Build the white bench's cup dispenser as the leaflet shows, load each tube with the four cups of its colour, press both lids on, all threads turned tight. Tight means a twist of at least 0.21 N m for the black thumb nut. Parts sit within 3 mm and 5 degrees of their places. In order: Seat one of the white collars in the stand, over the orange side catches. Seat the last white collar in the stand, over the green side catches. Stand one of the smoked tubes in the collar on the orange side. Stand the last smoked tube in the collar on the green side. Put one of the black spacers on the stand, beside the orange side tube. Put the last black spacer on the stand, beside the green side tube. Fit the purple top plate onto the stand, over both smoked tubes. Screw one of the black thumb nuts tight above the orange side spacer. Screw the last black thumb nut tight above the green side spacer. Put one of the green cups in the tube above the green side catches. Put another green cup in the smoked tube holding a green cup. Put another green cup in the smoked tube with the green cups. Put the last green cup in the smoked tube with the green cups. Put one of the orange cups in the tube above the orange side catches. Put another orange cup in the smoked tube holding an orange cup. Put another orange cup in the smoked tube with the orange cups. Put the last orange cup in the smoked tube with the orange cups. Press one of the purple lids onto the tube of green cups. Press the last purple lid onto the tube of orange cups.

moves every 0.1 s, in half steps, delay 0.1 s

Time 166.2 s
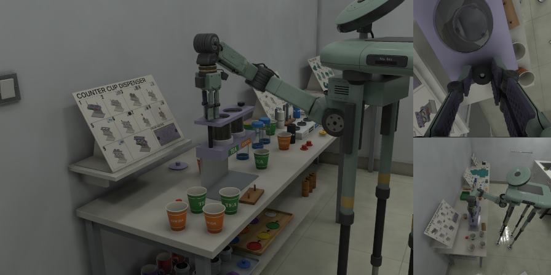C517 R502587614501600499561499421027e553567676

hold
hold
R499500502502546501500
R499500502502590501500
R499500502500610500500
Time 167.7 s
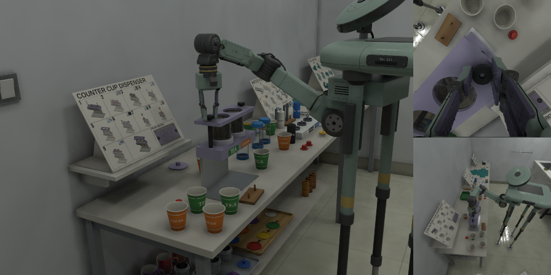C517 R501587613499600499401499488027e560556676

R502500510503610499500e500500500
R502500510501612498500e504494500
R502500510501612498500e500500500
R504500510503612499500e503496499
R505500509503612497500e498502499
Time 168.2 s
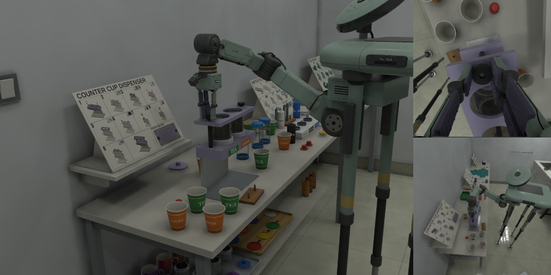C517 R501587613499600499429500570027e560555676

R505500509502610496500e503496499
R506500507502612496500e498502499
R506500507502612496500e503496499
R506500507501612498500e499502502
R507500505501610498500e502496501
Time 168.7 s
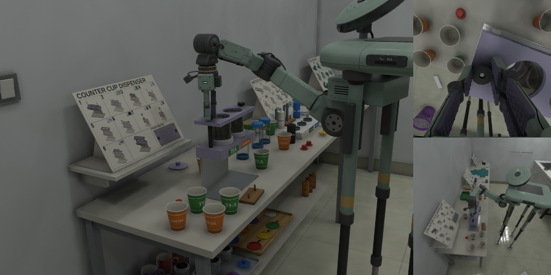C517 R501587613499600500531500595027e560555675

R507500505501612498500e497504501
R505500504499610497500e503496499
R506500502499610497500e500502500
R506500502501612498500e504496500
R504500502501606498512
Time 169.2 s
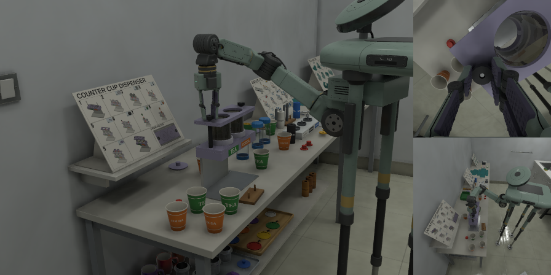C517 R501587614500600500597500525027e561555675

R504500502501568498500
hold
hold
R500500500500492500500
R500500500500456500500
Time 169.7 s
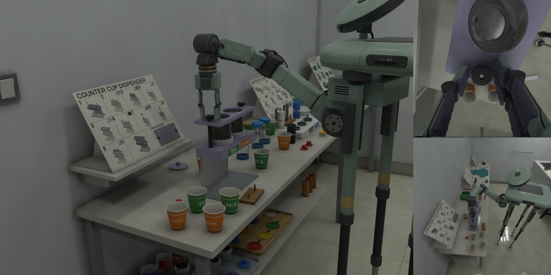C517 R502587614501600500597499476039e562552675

R500500500500416500500
R498502499500394500500
R500500500500390500500e475536503
R500500500500390500500
R500500500500390500500
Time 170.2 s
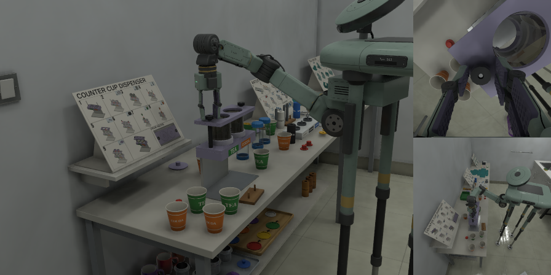C517 R501587614500600500589500545039e558559676

R500502500500388500500
R500500500500390500500e490514498
R500500500500390500500e496504498
R500500500502390501500
R500500500502388501500e502498501
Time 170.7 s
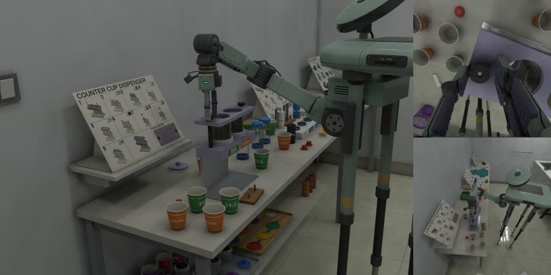C517 R501587614500600500511500599039e555564676

R501500498500390500500
R500500500500390500500e506492502
R500502500500390500500
R500500500500390500500e502496501
R500500500500390500500e502498501
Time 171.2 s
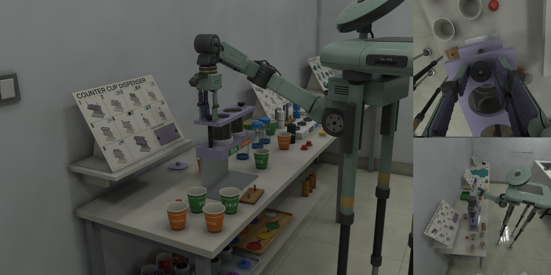C517 R501587614499600500422499562039e555564676

R500498500500390500500e500502500
R500500500500388500500e500500500
R500500500500392500500
R502500501500390500500e502496501
R500500500500390500500
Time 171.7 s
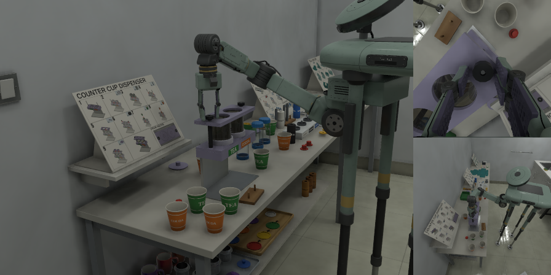C517 R501587614499600499405499468039e555565676

R500500500502392501500e504496502
R500502500500390500500e502496501
R500500500500390500500
R499500502500392500500e500500500
R500500500500390500500
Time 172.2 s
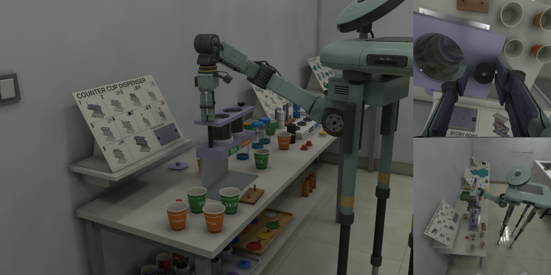C517 R502587614500600499477499403039e555565676

R500498500500388500500
R500500500500398500500e491514496
R500502500500436500500
hold
R500500500502496501500
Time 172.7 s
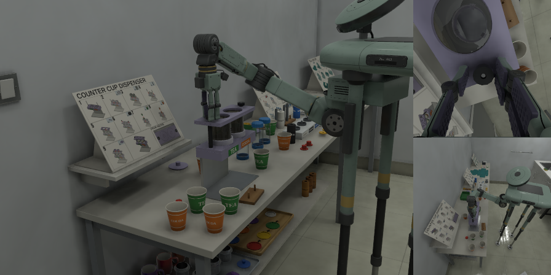C517 R502587614501600499560499420039e553567676

R498500499502500501471
hold
hold
hold
hold
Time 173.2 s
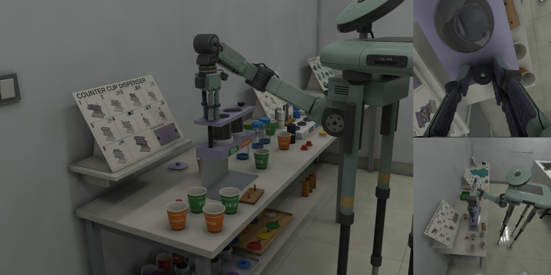C517 R502587614500600500562499421029e553567675

hold
hold
hold
hold
hold
R499500502500546500500
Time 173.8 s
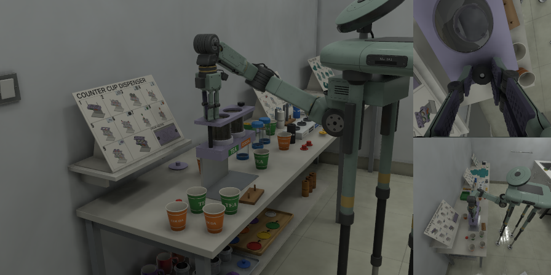C517 R502587614501600500562499421027e553567675

R499500502500590500500
R498500504500608500500
R498500504500610500500
R498500504500612500500
R498500506500614500500
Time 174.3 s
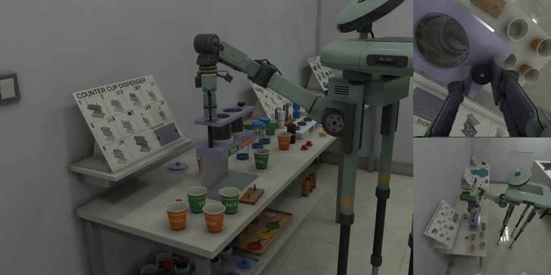C517 R502587613500600499496499400027e556562676

R498500506500614500500
R498500506500614500500e517476501
R499500508502614501500e513484501
R499500508502610501500e501500503
R499500508502612501500e503498503
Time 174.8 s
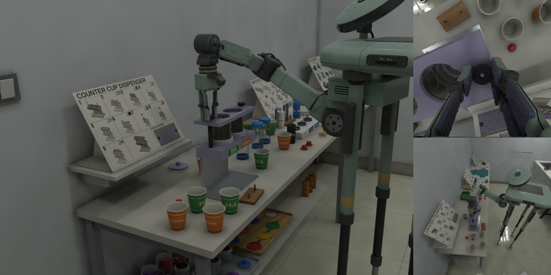C517 R502587613500600499414499450027e560556676

R501500509502612501500e499502502
R501500509502612501500e504496500
R502500510503614499500e502502501
R502500510503614499500e504494500
R502500510501612498500e499500502
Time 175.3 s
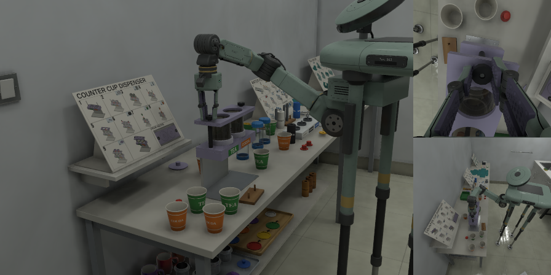C517 R501587613499600500411499546027e560556676

R505500509501612498500e504496502
R505500509501614498500e499502502
R505500509502612496500e503496499
R506500507502610496500e498502499
R506500507501612498500e502498501
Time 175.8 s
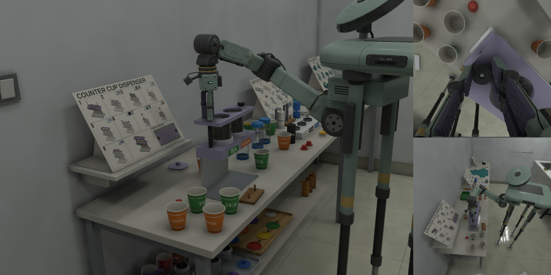C517 R501587613499600500491500600027e560556676

R506500507501612498500e497504501
R507500505501612498500e502498501
R507500505499612497500e499502502
R505500504499610497500e504496502
R506500502499612497500e499504502
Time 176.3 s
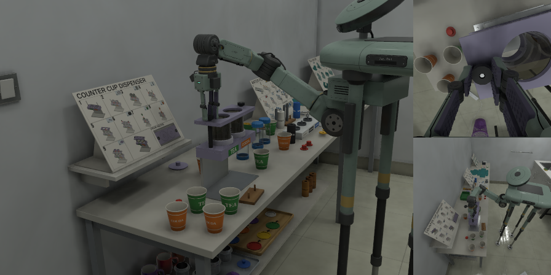C517 R501587614499600500579500561027e560556676

R506500502501610498500e502498501
R504500502501602498512
R504500502501566498500
R502500501498528499500
hold
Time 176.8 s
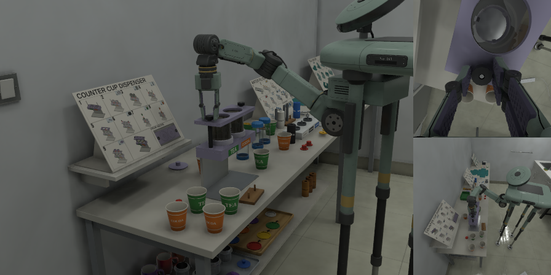C517 R501587614500600500598500481032e562553675

R500500500500492500500
R500500500500454500500
R500500500500414500500
R500500500500396500500
R500500500500392500500
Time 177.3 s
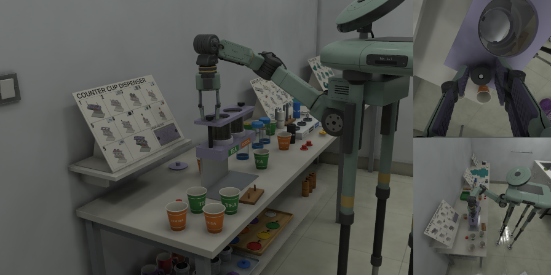C517 R502587614501600500600499507039e560556676

R500500500500388500500e477536499
R500500500502390501500
R500502500502392501500
R500500500500390500500e493506497
R500500500500390500500
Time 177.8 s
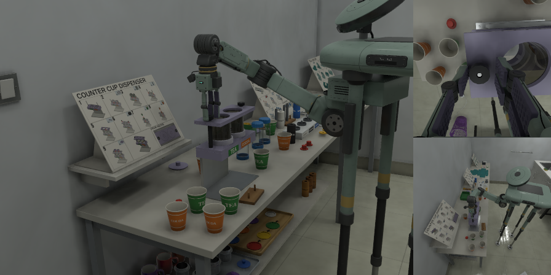C517 R502587614500600501548499588039e555564676

R500500500500390500500e500498500
R500502500500390500500e502498501
R500500500500390500500
R500500500500390500500e500502500
R500500500500388500500
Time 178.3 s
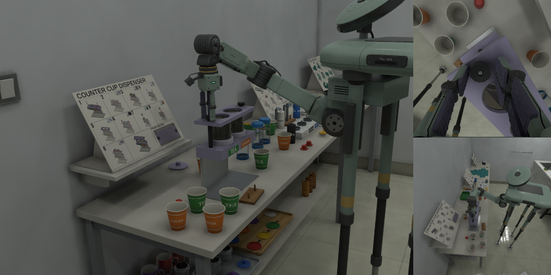C517 R502587614500600500453499588039e555565676

R500498500500390500500e502496501
R500500500500388500500e502496501
R500500500500392500500
R500500500500390500500e502498501
R500500500500390500500
